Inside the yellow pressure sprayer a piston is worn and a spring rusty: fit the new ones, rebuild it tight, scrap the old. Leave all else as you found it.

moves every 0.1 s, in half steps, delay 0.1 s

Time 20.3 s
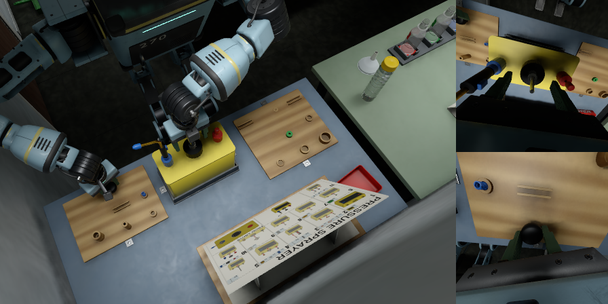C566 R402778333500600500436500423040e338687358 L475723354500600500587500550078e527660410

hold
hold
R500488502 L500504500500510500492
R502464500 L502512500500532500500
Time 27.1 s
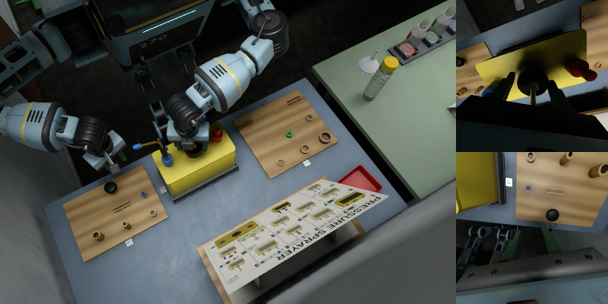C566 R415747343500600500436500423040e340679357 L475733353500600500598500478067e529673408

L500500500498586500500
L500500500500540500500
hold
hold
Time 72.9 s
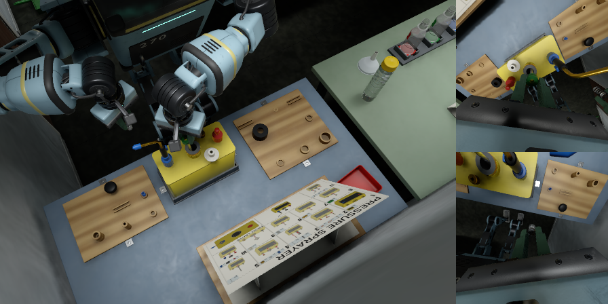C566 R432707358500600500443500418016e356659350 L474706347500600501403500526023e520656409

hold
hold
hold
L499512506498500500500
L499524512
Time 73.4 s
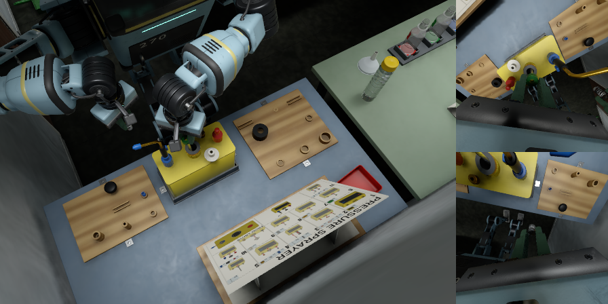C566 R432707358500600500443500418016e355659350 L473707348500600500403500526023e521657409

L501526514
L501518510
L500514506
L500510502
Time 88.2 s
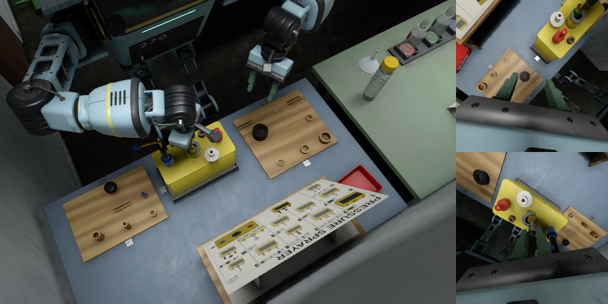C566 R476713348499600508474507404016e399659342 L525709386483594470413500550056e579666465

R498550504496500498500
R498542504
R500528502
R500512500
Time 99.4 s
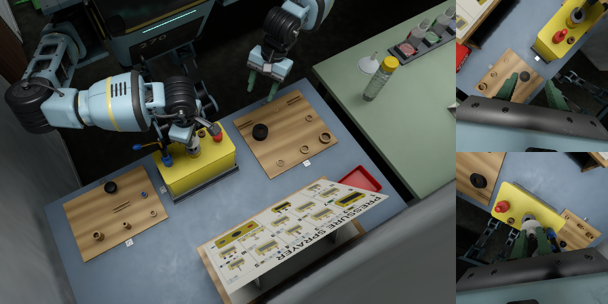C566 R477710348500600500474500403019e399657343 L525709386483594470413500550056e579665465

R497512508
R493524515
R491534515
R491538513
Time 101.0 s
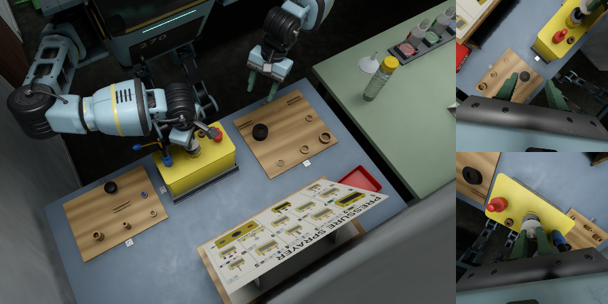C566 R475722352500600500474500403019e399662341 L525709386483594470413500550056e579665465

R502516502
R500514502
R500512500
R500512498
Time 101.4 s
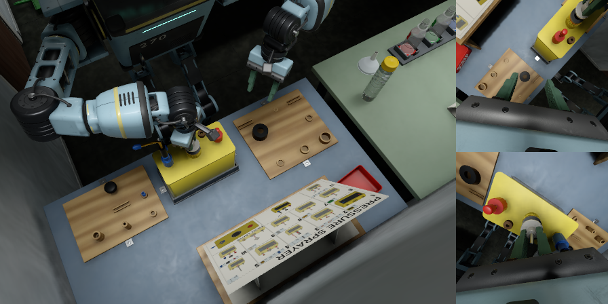C566 R475726352500600500474500403019e399663341 L525709386483594470413500550056e579665465

R500512498
hold
hold
hold
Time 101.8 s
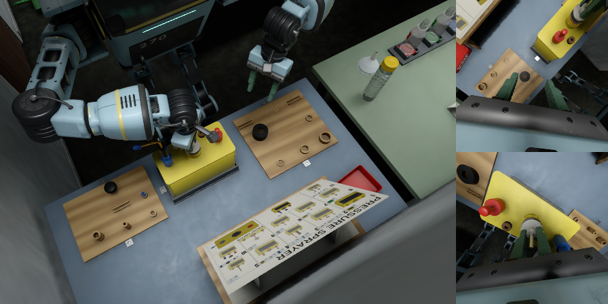C566 R475727352500600500474500403019e399664341 L525709386483594470413500550056e579665465

R500510500
R500516500
R500514500
hold
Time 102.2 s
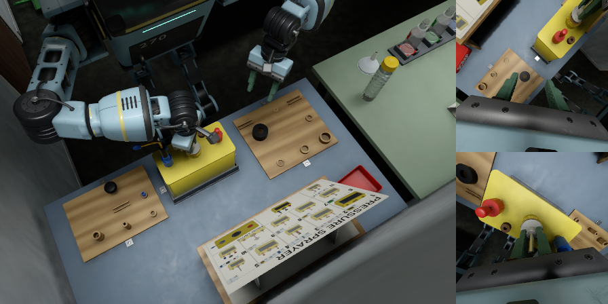C566 R475730352500600500474500403019e399665340 L525709386483594470413500550056e579665465

hold
R500502500500500500522
hold
hold
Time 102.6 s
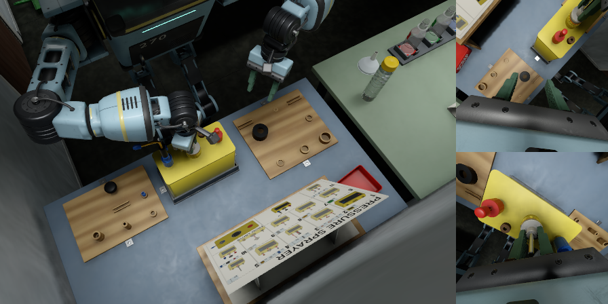C566 R475730352500600500474500403037e399665340 L525709386483594470413500550056e579665465

hold
R500488500 L492508495492504505500
R500468500 L474522482481508512500
R502442500e497466508 L451542468466514521500
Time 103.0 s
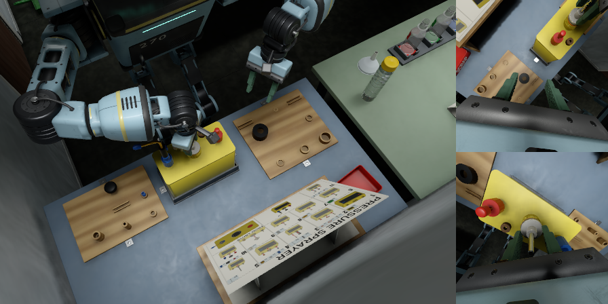C566 R475727352500600500474500403041e399664341 L522711384479591465415500553056e580668465

R500418500 L430558452452520532500
R508418505 L419564446445524541500e509590507
R523438512 L417562449445524543500e502594500
R546466526 L433552461455520538500
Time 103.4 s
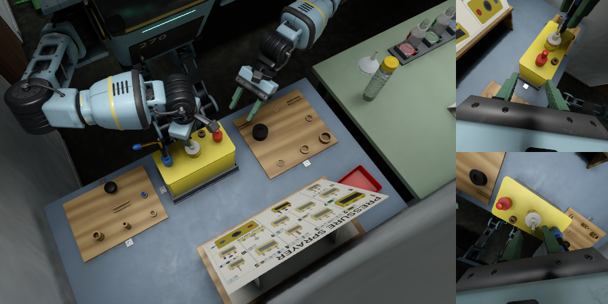C566 R477711353500600500474500403041e400656343 L506724374450564442425500566056e582685466

R574490540 L456536474470512529500
R578508544 L477518484481506516500
R561530535e563506515
R538540521500500500497
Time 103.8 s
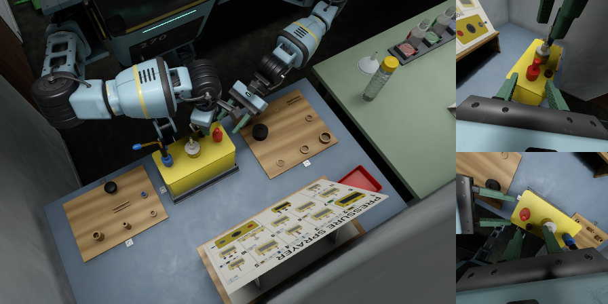C566 R492712361500600500474500403041e416656346 L500729370438547437429501571056e581694465

R517536509
R504526502
R500512500
hold
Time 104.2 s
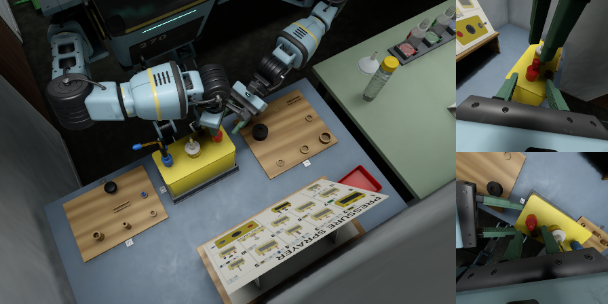C566 R494718363500600500474500403038e419658346 L500729370438547437429501570056e581694465

hold
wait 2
R498520500 L487508491500502502500
R498538502 L476516480
R498542502 L469524470
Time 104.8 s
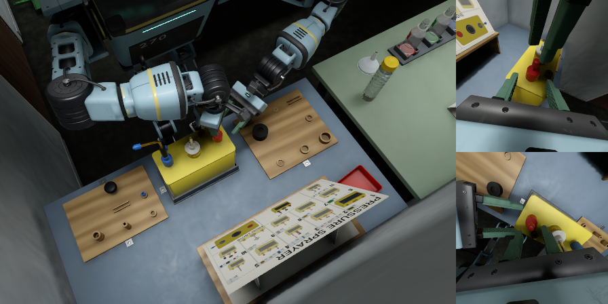C566 R494721363500600500474500403038e419660346 L498730369437547438430500571056e580696462

R500532502500500498470 L465526467
R500518502 L470522472
L478516482
L491508491
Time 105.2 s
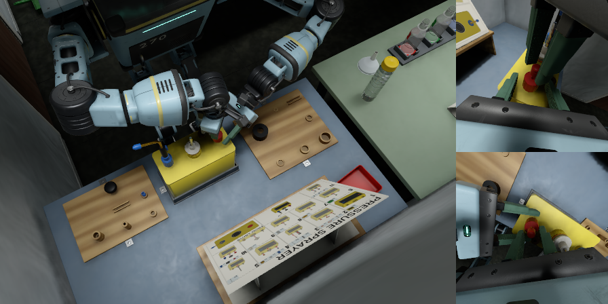C566 R494726363501600500474500403017e419663345 L491735362437547438430500571056e576700454

L498504496
L500500498
L500500500502500500468
hold
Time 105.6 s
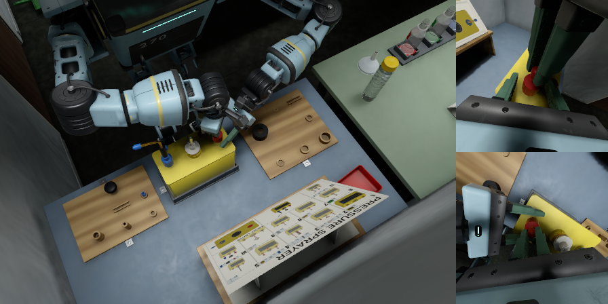C566 R494726363501600500474500403015e419663345 L491735362437547438430500571056e576701454

L500500500500500500500
hold
R500500498
hold
hold
L498500500500500500490
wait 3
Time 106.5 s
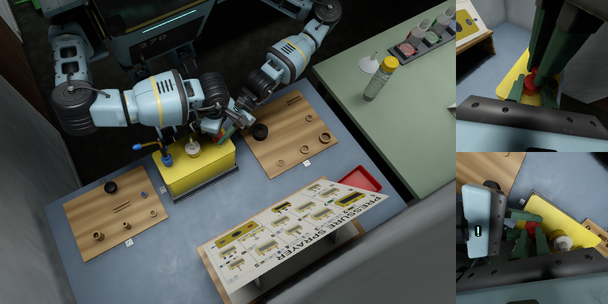C566 R494726363501600500474500403015e419663345 L491735362437547438430500571030e576701454

hold
R500486498 L498504500
R500470498 L498508500
R502458500e497474506
R500464500
R500482500
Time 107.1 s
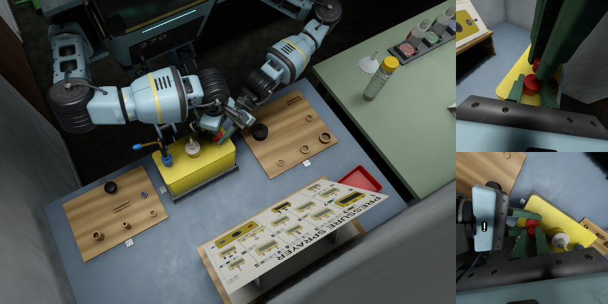C566 R494720363501600500474500403015e418659346 L491735362437547438430500571030e576701454

hold
R500500500
hold
R496498502
R479488512 L498504500
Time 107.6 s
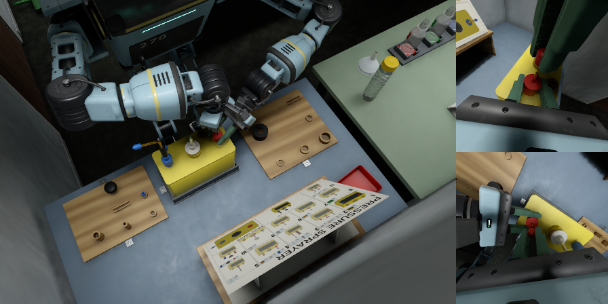C566 R494719363501600500474500403015e418659346 L491735362437547438429500571030e576701454

R458476522 L498502500500500500522
R426464528500504500500 L498500500
R402460528500508502500e415468493
R384468508500514502500e393476493 Le502492498
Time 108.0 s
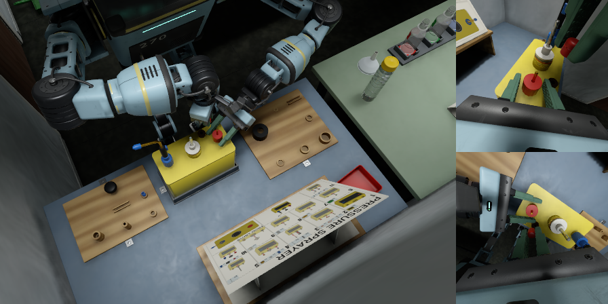C566 R483713368501600499472500404015e405654345 L491735362437546438430500571052e576701454

R380486486502518502500e379496492
R381506468502520502500e373514494
R384528461502520502500e374530500 L500500500502502498500
R392548459500518502500e382542506 L500496500509508491500
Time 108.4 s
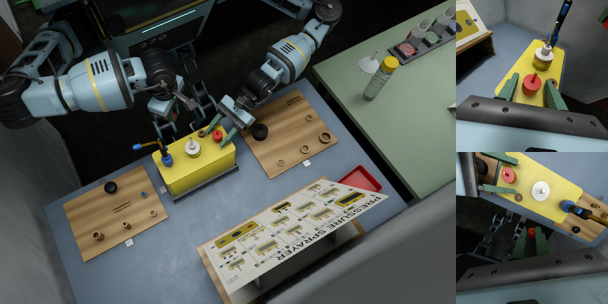C566 R457712364501600500460500408015e379656344 L490735362437547438430500571052e576699453

R400562460500514502500e393548513 L500488500518514480500
R404572460500514500500 L498476500529524465500
R410578459500514500500 L498470504536534453500
R416580457500516500500 L499464508536542447500
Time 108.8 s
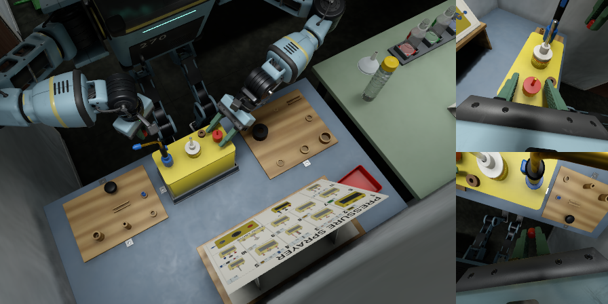C566 R436725355501600500450501414015e356668348 L491732362441567455440500580052e572685443

R420584454498518500500 L501468510530550445500
R428590458498518500500 L503476508520564450500e436440427
R439600463500518500500 L505484508512578457500
R462610477500512500500 L507492507503588464500
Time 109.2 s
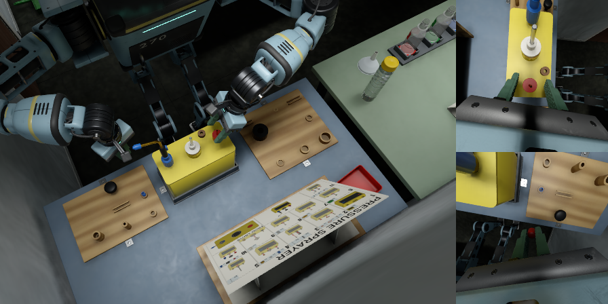C566 R419744346501600500439500421015e342679355 L491726364461592491478501597052e560673427

R481618490500506500500e506530496 L509498507497594468500e450486456
R496606500498502500500 L508498505492596473500e457482467
R502590504 L508498501488594475500
R502576504 L508498499484590477500
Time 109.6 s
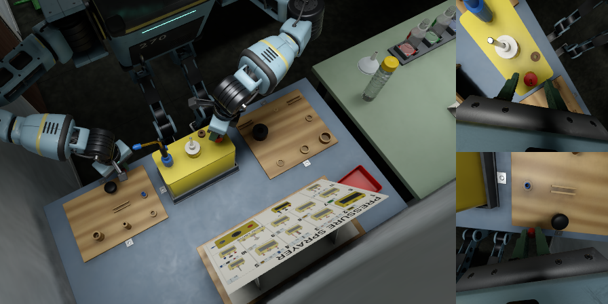C566 R415768344500600500436500423015e345685353 L493725365484598507546501589052e550670420

R500566502 L506498498484582481500e485486493
R500548500 L504498498487562487500
R500530500 L502498498491538493500
R502512500 L502500500494518499500
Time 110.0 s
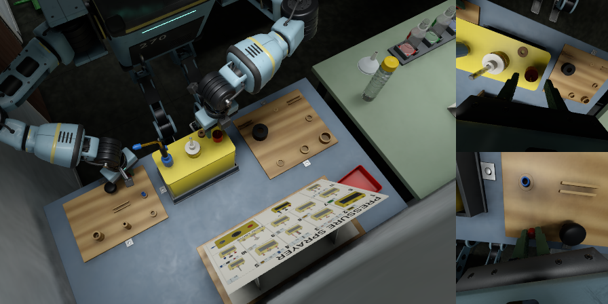C566 R415781344500600500436500423015e348689351 L494725364499600502584500554052e548668419

R502504500 L500500500
L500500500500500500500
hold
hold
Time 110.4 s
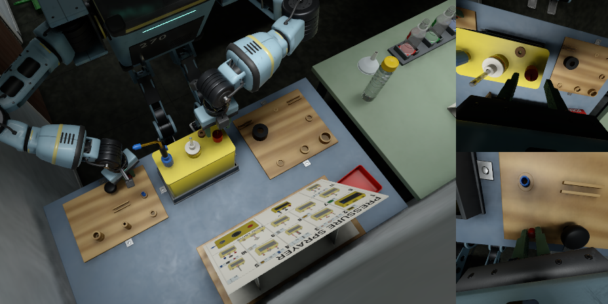C566 R416782344500600500436500423015e348689351 L494725365500600500587500549052e549668419

hold
R500502500 L502508498500522500492
R500500500500502500523 L504518496500550500500
L502528498500580500500e500518496
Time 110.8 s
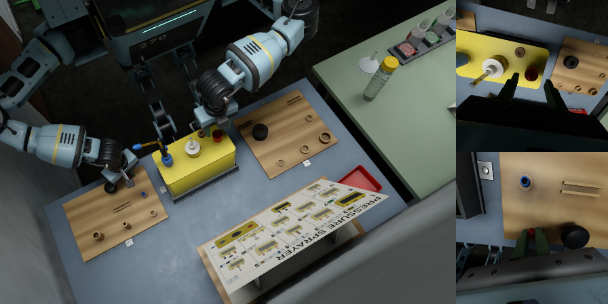C566 R416782344500600500436500423015e348689351 L494726364500600500592500539044e549670419

L500532498498600500500e500518496
L498532500498606500500e500520496
R500498500 L498532500500602500500e500526496
L498522500500578500500e500518498
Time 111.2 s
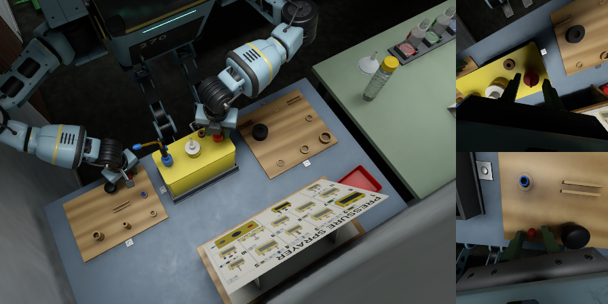C566 R416782344500600500435500424038e348689351 L494732364500600500595500469044e549674418

R500496500 L498516500500550500475e500514498
R500476500 L500506500500524500500e500502500
R500450500 L500502500500500500500
R500414498500498500500 L500500500500454500500
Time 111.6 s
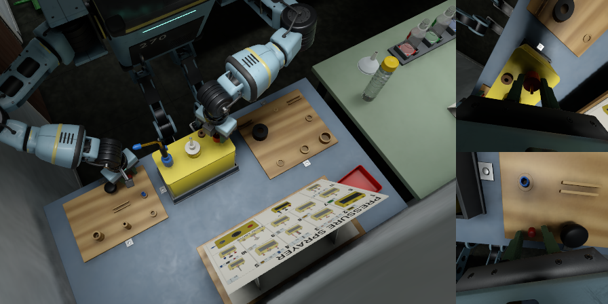C566 R416778344500600500435500424038e346687352 L494735364500600500580500441031e549676418

R498392498500498500494 L500500500500408500500
R504380498500498500500e475464516 L500500500500388500500e500490502
R512380503502496502500e494460504 L500498500500386500500
R532386517502490502500e515460491 L500498500500384500500
